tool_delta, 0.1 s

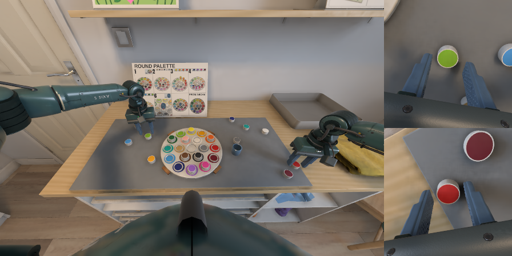R 417 448 275, 0 100 -1, -99 0 17, 42. L -217 429 433, -1 100 -1, -98 -1 -18, 42. Base. Head 0 43. Camera 1307, 0 68 73, 100 0 0

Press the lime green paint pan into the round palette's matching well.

R500501505500500500500 L500500500 E499500
